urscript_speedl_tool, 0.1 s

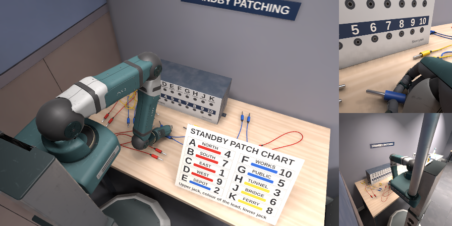R -80 966 720, -10 74 66, 98 -4 19, 3, tips 18 34 106, 18 59 108, 7 44 63. Base. Camera 963, -3 76 65, 100 5 0

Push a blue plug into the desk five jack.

speedl(in_tool([0.034, 0.003, -0.036, 0.00, 0.00, 0.00]), a=5)
rq_move(254)
set_thumb([0.010, 0.070, -0.045])
set_index([0.015, -0.060, -0.050])
set_middle([0.000, -0.001, 0.010])
set_base([0.000, 0.000, 0.00])
